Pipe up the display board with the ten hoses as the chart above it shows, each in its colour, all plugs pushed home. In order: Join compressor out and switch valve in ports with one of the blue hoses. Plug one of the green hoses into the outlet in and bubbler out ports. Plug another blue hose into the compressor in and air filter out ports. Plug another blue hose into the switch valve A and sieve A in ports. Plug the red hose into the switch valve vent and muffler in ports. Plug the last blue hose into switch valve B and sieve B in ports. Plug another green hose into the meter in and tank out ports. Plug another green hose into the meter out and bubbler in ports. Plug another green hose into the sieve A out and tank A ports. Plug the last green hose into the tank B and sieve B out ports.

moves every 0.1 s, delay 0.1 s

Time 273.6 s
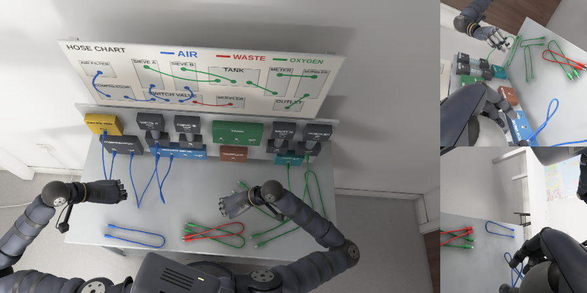C565 R506802323459583537432500426014t515527624i515567626m506543575r490540566l479539559e602783282 L416771328505591541401500511019t515477624i515429625m506457574r490460566l479461559e341756261

R465551481505472506500
R465551481504472507500
R465550481503472507500
R465550482502472507500
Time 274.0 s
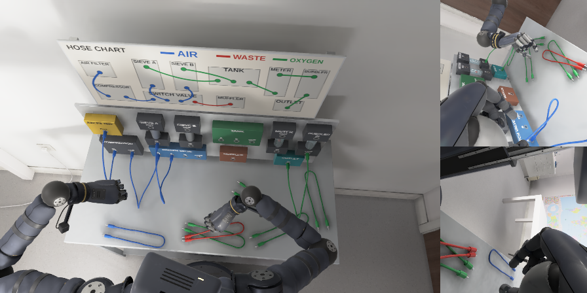C565 R492821315440577523463499407014t515526625i515567626m506543575r490540566l479539559e592796285 L416771328505591541401500511019t515477624i515429625m506457574r490460566l479461559e341756261

R466550483502473507500
R469545484501476507500
R473537487501479506500
R481527491501485504500
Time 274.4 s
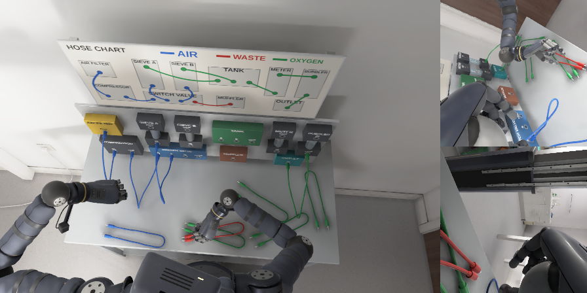C565 R478842307428569499501499400014t515526625i515567626m506543575r490540566l479539559e575808288 L416771328505591541401500511019t515477624i515429625m506457574r490460566l479461559e341756261

R488517494500490502500
R494508497
hold
hold
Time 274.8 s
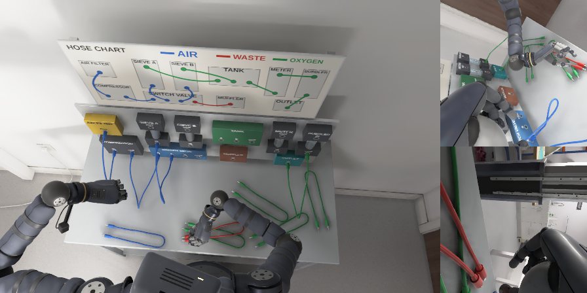C565 R473848304427567489514499401014t515526625i515567626m506543575r490540566l479539559e567812291 L416771328505591541401500511019t515477624i515429625m506457574r490460566l479461559e341756261

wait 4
R501500501
hold
hold
hold
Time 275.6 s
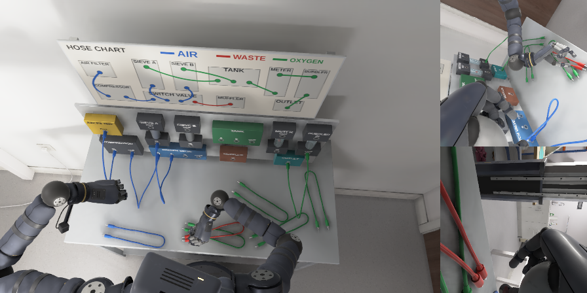C565 R473848305427567490513499401014t515526625i515567626m506543575r490540566l479539559e567812291 L416771328505591541401500511019t515477624i515429625m506457574r490460566l479461559e341756260

R502503498
R504508496
R507514494
R508519493501501501500
R506519494
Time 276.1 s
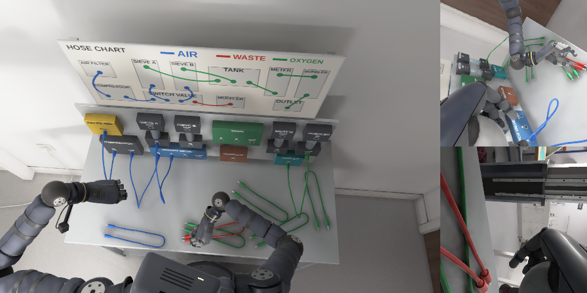C565 R475852303427567490513500401014t515526625i515567626m506543575r490540566l479539559e569813288 L416771328505591541401500511019t515477624i515429625m506457574r490460566l479461559e341756260

R504516497
R502513498
R501509498
R501505494
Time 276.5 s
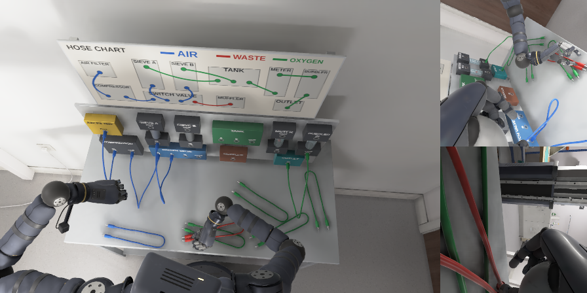C565 R477858302426567491513500401014t515526625i515567626m506543575r490540566l479539559e569813286 L416771328505591541401500511019t515477624i515429625m506457574r490460566l479461559e341756260

R501502490
R500501488t501500500
R499501488
R496502492
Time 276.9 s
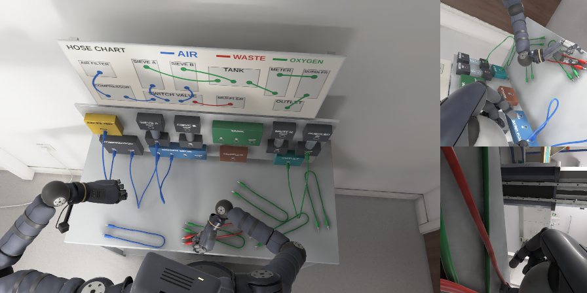C565 R477860298426567491513501401014t514526624i515567626m506543575r490540566l479539559e570814283 L416771328505591541401500511019t515477624i515429625m506457574r490460566l479461559e341756260

R493502497
R491501501t501500500
R490500503
R493501502
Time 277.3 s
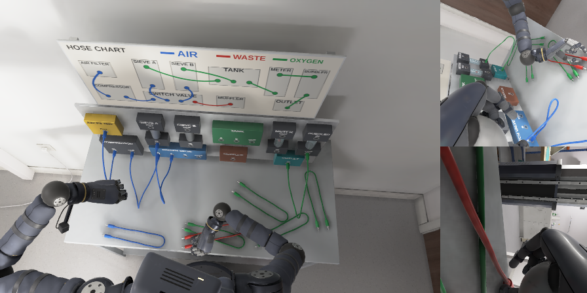C565 R474861297426567491513500401014t515526624i515567626m506543575r490540566l479539559e568815284 L416771328505591541401500511019t515477624i515429625m506457574r490460566l479461559e341756260

R495501501
hold
hold
hold
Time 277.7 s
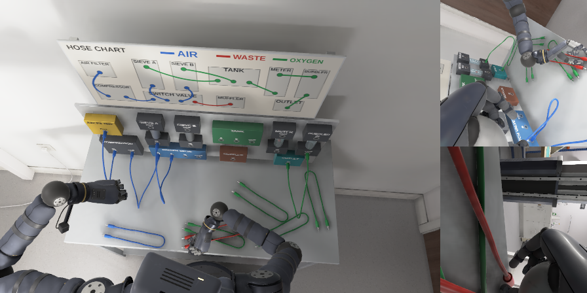C565 R472861297426567491513501401014t515526624i515567626m506543575r490540566l479539559e567816284 L416771328505591541401500511019t515477624i515429625m506457574r490460566l479461559e341756260

R497501503500492499500t500505500i500495500
R495502505499486499500
R496502504499489499500t501505500i500494500
R498501502t502505500i500498499
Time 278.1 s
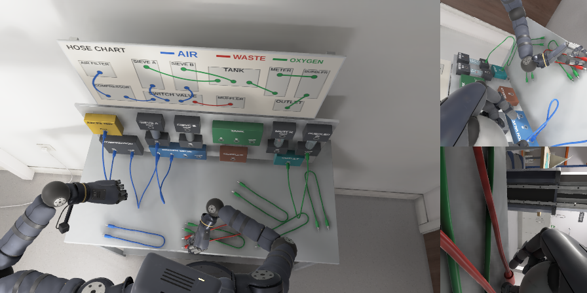C565 R471861298428567481526500403009t513531624i515566626m506543575r490540566l479539559e561815290 L416771328505591541401500511019t515477624i515429625m506457574r490460566l479461559e341756260

Rt502504500
Rt502505500
Rt502505500
Rt502505500
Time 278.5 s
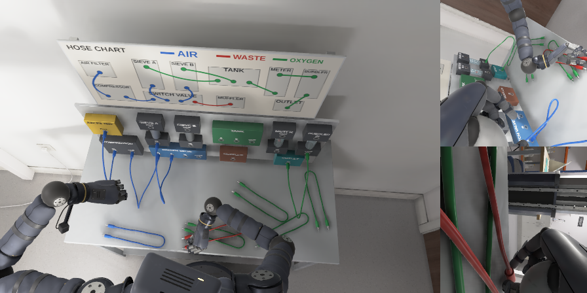C565 R471861298429567480526500404006t513534625i515567626m506543575r490540566l479539559e561815290 L416771328505591541401500511019t515477624i515429625m506457574r490460566l479461559e341756260

R500497501t502505500i500498500
R500492500t502506500
R500484500t501505500
R501476500t501506498i501492498m500500499r500500499
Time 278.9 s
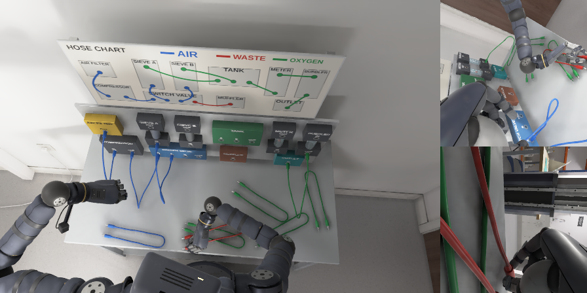C565 R471858298429568480526500404000t514540625i515566626m506543575r490540566l479539559e561815290 L416771328505591541401500511019t515477624i515429625m506457574r490460566l479461559e341756260

R501466500500500501500t502516493i503480493m500500497r500500497l500500498
R500456501500501502500t504526487i506470488
R500447503499502503500t504529485i506470487m500500497r500500497l501500497e509489510
R501441505499504504500i506470487m500500497r500500497e510487511
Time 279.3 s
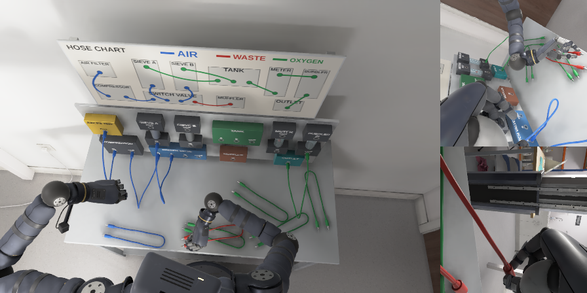C565 R471842298427566481525500403000t515541624i515563625m506543572r490540564l479539557e564813292 L416771328505591541401500511019t515477624i515429625m506457574r490460566l479461559e341756260

R502436510499508505500m500500497r500500497l501500498e512487510
R503433514498512506500m500500497r500500497l500500498e513487509
R504431518498515507500m500500497r500500497l500500498
R504431520499516507500
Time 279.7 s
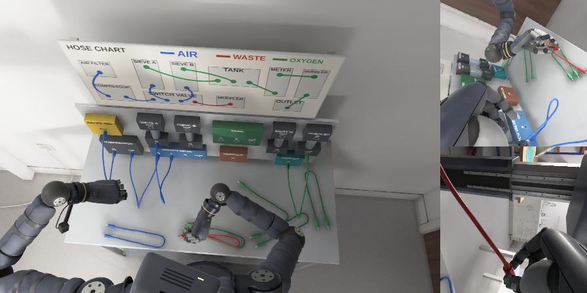C565 R472811305420560493508500400000t515542624i515563625m506544568r490539560l479539554e570805298 L416771328505591541401500511019t515477624i515429625m506457574r490460566l479461559e341756260

R504431520500517508500m500500497r500501498l500501498
R503430521500517508500
R503430521501517508500m500500497
R503430521501518508500m500501498r499501499l500501499
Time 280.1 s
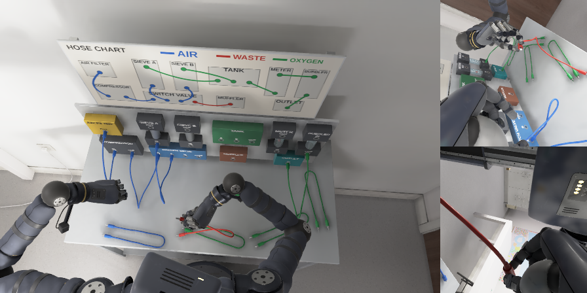C565 R473780314415551514484501401000t515542624i515563625m506544564r491540558l479540552e573797304 L416771328505591541401500511019t515477624i515429625m506457574r490460566l479461559e341756260

R503430521502518508500e505472520
R503430521502518507500e503467523
R503430521503517507500r500501499l500501499e501464523
R502430521503517507500
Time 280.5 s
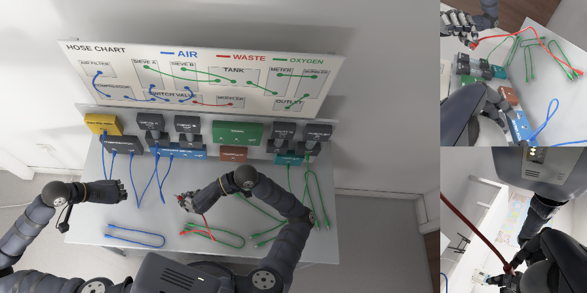C565 R475750324417542538459501409000t515542624i515563625m507545563r490541557l478541551e574783314 L416771328505591541401500511019t515477624i515429625m506457574r490460566l479461559e341756260

R501430520504517507500
R501430520504517507500r500502499
R502430520504518507500
R502431520505518506500
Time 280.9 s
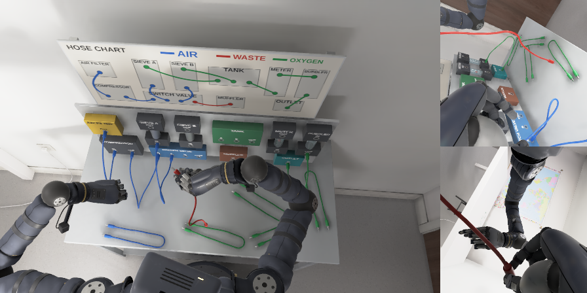C565 R476723332425533557440500420000t515542624i515564625m507545563r490543556l478542551e573769321 L416771328505591541401500511019t515477624i515429625m506457574r490460566l479461559e341755260

R502431520506517505500
R502431520506517505500
R501431520506517505500
R500432520506517505500
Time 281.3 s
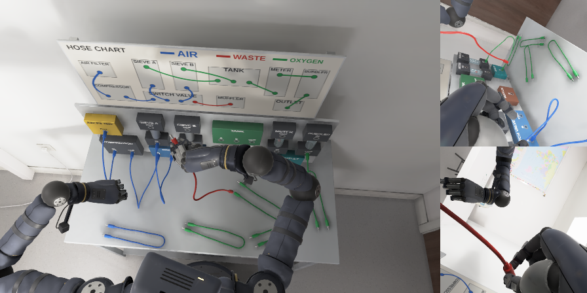C565 R477689343442522579419501441000t515542624i515564625m507545563r490543556l478542551e567740326 L416771328505591541401500511019t515477624i515429625m506457574r490460566l479461559e341755260

R501439518506516504500
R501449516505513503500
R501463512504510502500
R501477508503506501500
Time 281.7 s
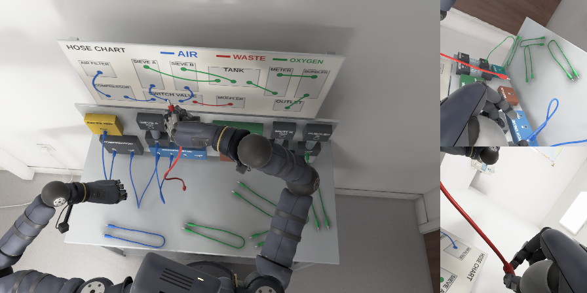C565 R478667350458514590409500458000t515542624i515564625m507545563r490543556l478542551e562722325 L416771328505591541401500511019t515477624i515429625m506457574r490460566l479461559e341755260

R500489504502503500500
hold
R501500500
Rt503527486i506469486
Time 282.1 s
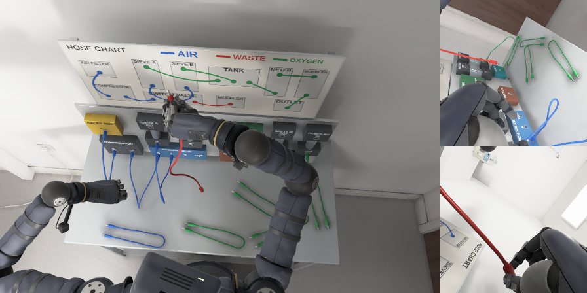C565 R478664351461513591408501460000t515542624i515564625m507545563r490543556l478542551e561720325 L416771328505591541401500511019t515477624i515429625m506457574r490460566l479461559e341755260

hold
hold
hold
R500500499
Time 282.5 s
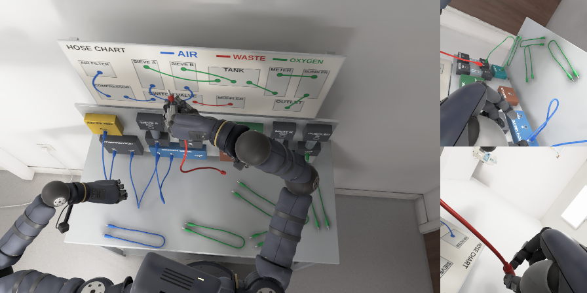C565 R478664351460512591408501460000t514542624i515563625m506545563r490543556l478542551e561720325 L416771328505591541401500511019t515477624i515429625m506457574r490460566l479461559e341755260

hold
hold
hold
hold
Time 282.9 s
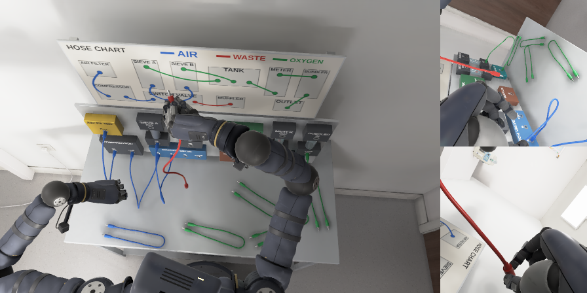C565 R478664351460512591408501460000t514542624i515563625m507545563r490543556l478542551e561720325 L416771328505591541401500511019t515477624i515429625m506457574r490460566l479461559e341755260

hold
hold
hold
hold
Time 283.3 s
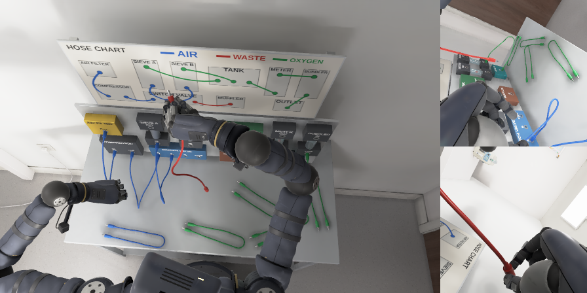C565 R478664351460512591408501460000t514542624i515563625m507545563r490543556l478542551e561720325 L416771328505591541401500511019t515477624i515429625m506457574r490460566l479461559e341755260

hold
hold
hold
hold
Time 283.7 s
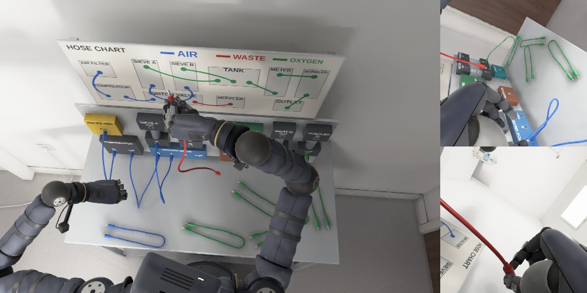C565 R478664351460512591408501460000t514542624i515563625m507545563r490543556l478542551e561720325 L416771328505591541401500511019t515477624i515429625m506457574r490460566l479461559e341755260

hold
hold
hold
hold
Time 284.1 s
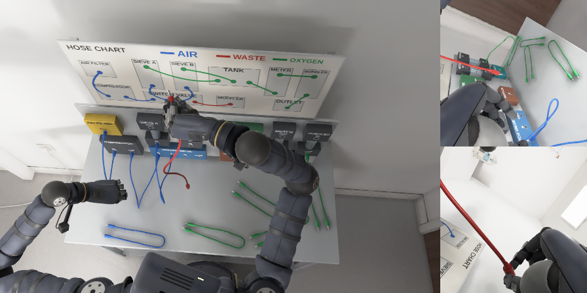C565 R478664351460512591408501460000t514542624i515563625m507545563r490543556l478542551e561720325 L416771328505591541401500511019t515477624i515429625m506457574r490460566l479461559e341755260

hold
hold
hold
hold
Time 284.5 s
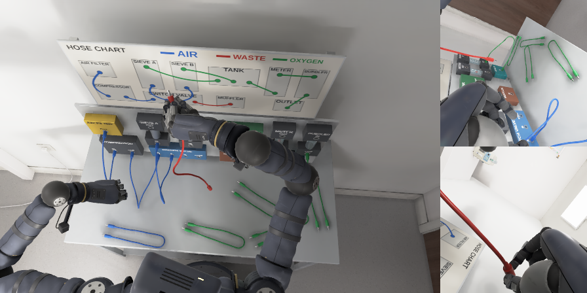C565 R478664351460512591408501460000t514542624i515563625m507545563r490543556l478542551e561720325 L416771328505591541401500511019t515477624i515429625m506457574r490460566l479461559e341755260

hold
hold
hold
hold
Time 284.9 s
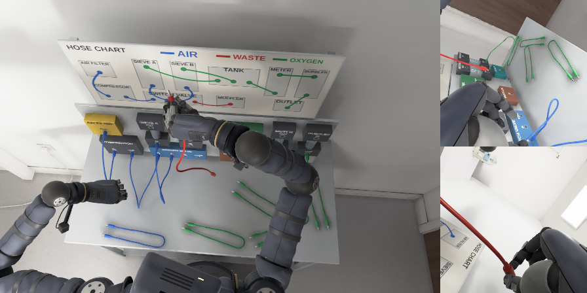C565 R478664351460512591408501460000t514542624i515563625m506545563r490543556l478542551e561720325 L416771328505591541401500511019t515477624i515429625m506457574r490460566l479461559e341755260

hold
hold
hold
hold
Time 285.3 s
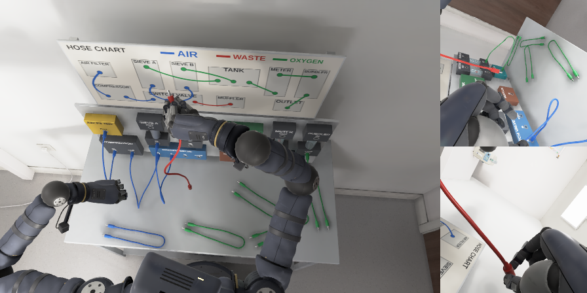C565 R478664351460512591408501460000t514542624i515563625m507545563r490543556l478542551e561720325 L416771328505591541401500511019t515477624i515429625m506457574r490460566l479461559e341755260

hold
hold
hold
hold
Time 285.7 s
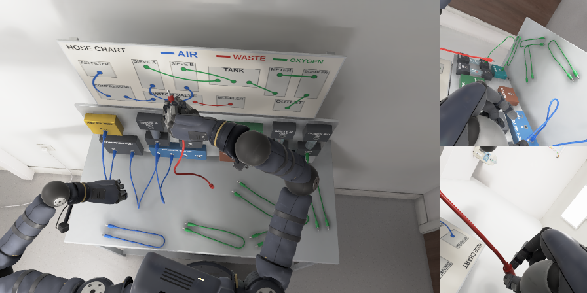C565 R478664351460512591408501460000t514542624i515563625m507545563r490543556l478542551e561720325 L416771328505591541401500511019t515477624i515429625m506457574r490460566l479461559e341755260

hold
hold
hold
hold
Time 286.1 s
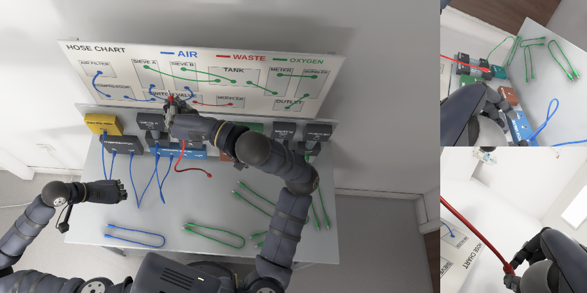C565 R478664351460512591408501460000t514542624i515563625m507545563r490543556l478542551e561720325 L416771328505591541401500511019t515477624i515429625m506457574r490460566l479461559e341755260

hold
hold
hold
hold
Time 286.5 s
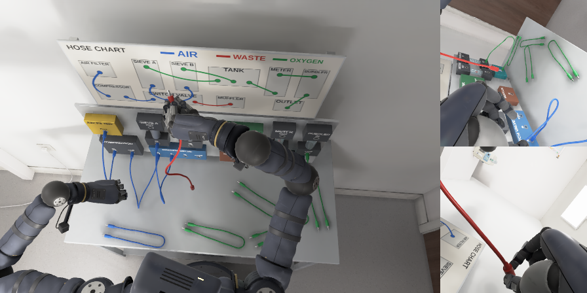C565 R478664351460512591408501460000t514542624i515563625m507545563r490543556l478542551e561720325 L416771328505591541401500511019t515477624i515429625m506457574r490460566l479461559e341755260

hold
hold
hold
hold
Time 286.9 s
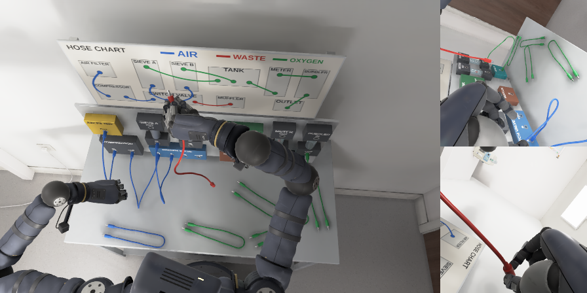C565 R478664351460512591408501460000t514542624i515563625m507545563r490543556l478542551e561720325 L416771328505591541401500511019t515477624i515429625m506457574r490460566l479461559e341755260

hold
hold
hold
Rt504526487
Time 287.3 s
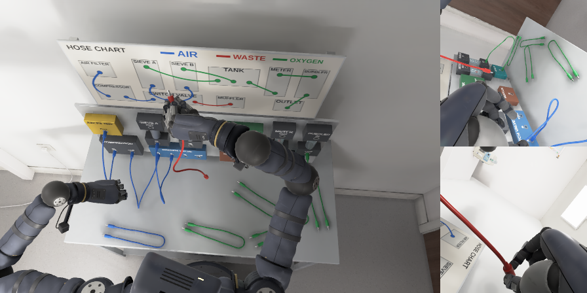C565 R478664351460512591408501460000t514542624i515563625m507545563r490543556l478542551e561720325 L416771328505591541401500511019t515477624i515429625m506457574r490460566l479461559e341755260

hold
hold
hold
hold
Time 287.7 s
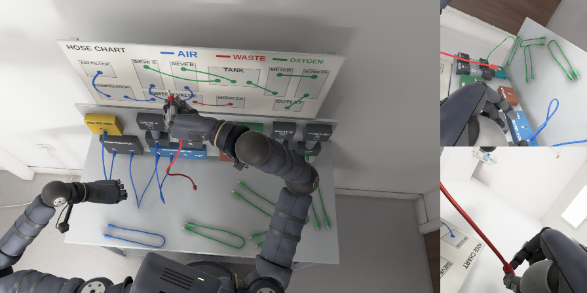C565 R478664351460512591408501460000t515541624i515563625m506545563r490543556l478542551e561720325 L416771328505591541401500511019t515477624i515429625m506457574r490460566l479461559e341755260

hold
hold
hold
hold
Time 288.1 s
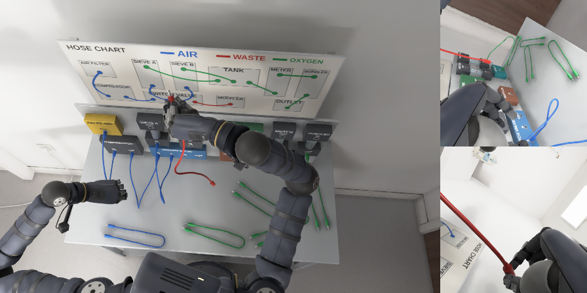C565 R478664351460512591408501460000t515541624i515563625m506545563r490543556l478542551e561720325 L416771328505591541401500511019t515477624i515429625m506457574r490460566l479461559e341755260

hold
hold
hold
hold
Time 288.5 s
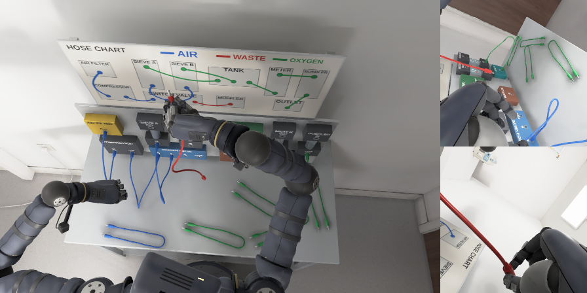C565 R478664351460512591408501460000t515541624i515563625m507545563r490543556l478542551e561720325 L416771328505591541401500511019t515477624i515429625m506457574r490460566l479461559e341755260

hold
hold
hold
hold
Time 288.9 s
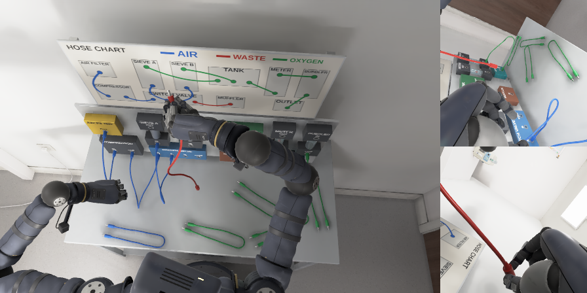C565 R478664351460512591408501460000t515541624i515563625m507545563r490543556l478542551e561720325 L416771328505591541401500511019t515477624i515429625m506457574r490460566l479461559e341755260

hold
hold
hold
hold
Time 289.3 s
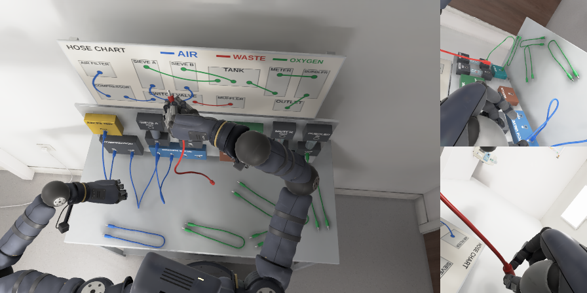C565 R478664351460512591408501460000t515541624i515563625m506545563r490543556l478542551e561720325 L416771328505591541401500511019t515477624i515429625m506457574r490460566l479461559e341755260

hold
hold
hold
hold
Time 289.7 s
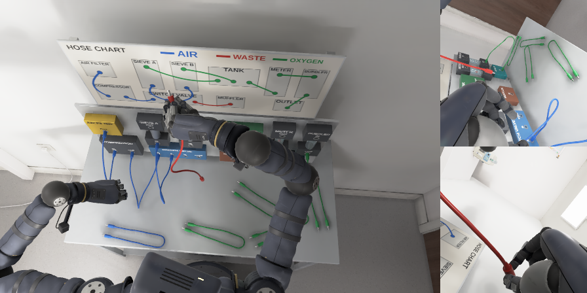C565 R478664351460512591408501460000t515541624i515563625m506545563r490543556l478542551e561720325 L416771328505591541401500511019t515477624i515429625m506457574r490460566l479461559e341755260

hold
hold
hold
hold
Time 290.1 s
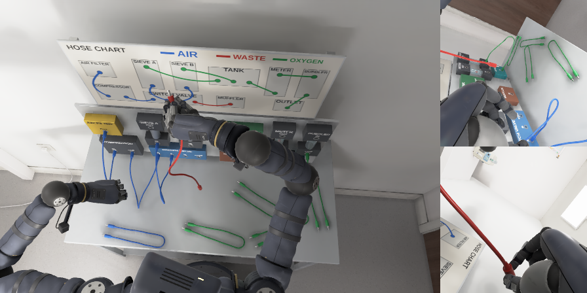C565 R478664351460512591408501460000t515541624i515563625m507545563r490543556l478542551e561720325 L416771328505591541401500511019t515477624i515429625m506457574r490460566l479461559e341755260

hold
hold
hold
hold
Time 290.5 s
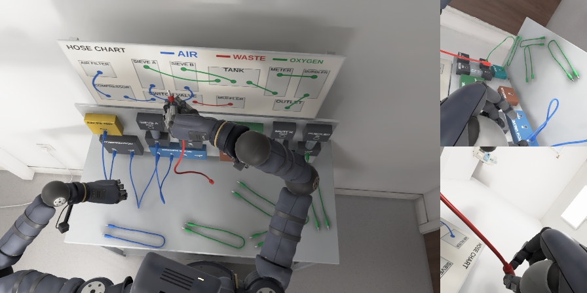C565 R478664351460512591408501460000t515541624i515563625m507545563r490543556l478542551e561720325 L416771328505591541401500511019t515477624i515429625m506457574r490460566l479461559e341755260

hold
hold
hold
hold
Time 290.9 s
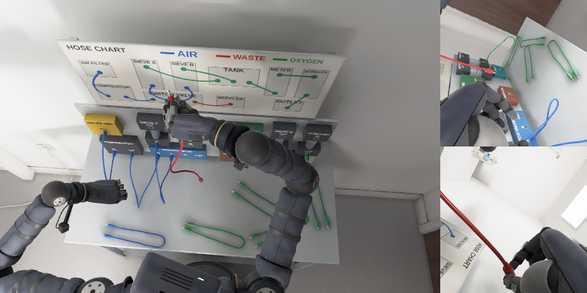C565 R478664351460512591408501460000t515541624i515563625m506545563r490543556l478542551e561720325 L416771328505591541401500511019t515477624i515429625m506457574r490460566l479461559e341755260

hold
hold
hold
hold
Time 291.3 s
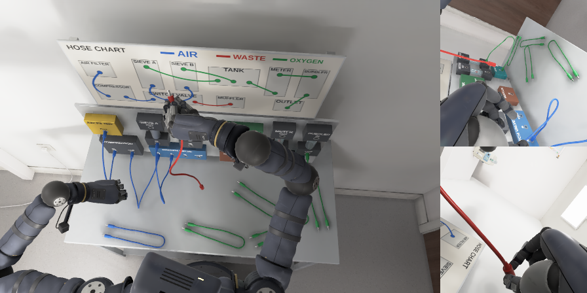C565 R478664351460512591408501460000t515541624i515563625m506545563r490543556l478542551e561720325 L416771328505591541401500511019t515477624i515429625m506457574r490460566l479461559e341755260

hold
hold
hold
hold
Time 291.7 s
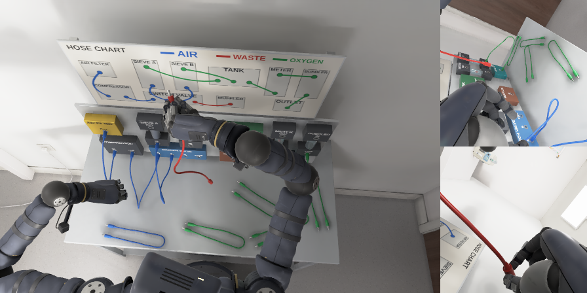C565 R478664351460512591408501460000t515541624i515563625m507545563r490543556l478542551e561720325 L416771328505591541401500511019t515477624i515429625m506457574r490460566l479461559e341755260

hold
hold
hold
hold
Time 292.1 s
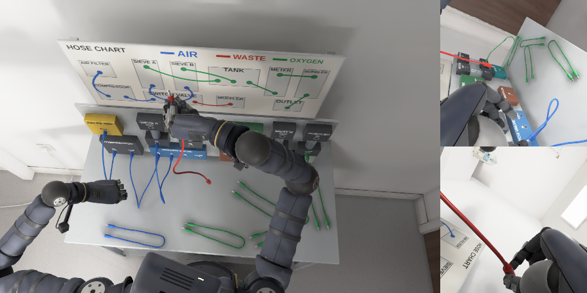C565 R478664351460512591408501460000t515541624i515563625m507545563r490543556l478542551e561720325 L416771328505591541401500511019t515477624i515429625m506457574r490460566l479461559e341755260

hold
hold
hold
hold
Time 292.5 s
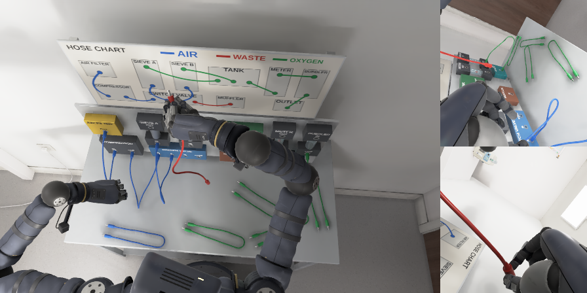C565 R478664351460512591408501460000t515541624i515563625m506545563r490543556l478542551e561720325 L416771328505591541401500511019t515477624i515429625m506457574r490460566l479461559e341755260

hold
hold
hold
hold
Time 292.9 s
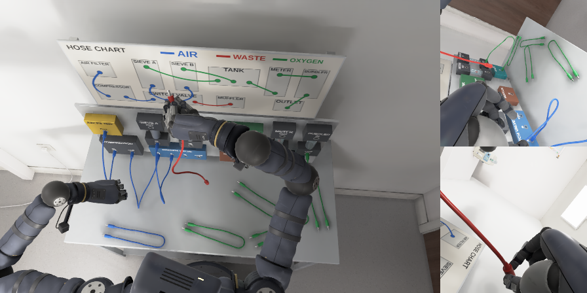C565 R478664351460512591408501460000t515541624i515563625m507545563r490543556l478542551e561720325 L416771328505591541401500511019t515477624i515429625m506457574r490460566l479461559e341755260

hold
hold
hold
hold
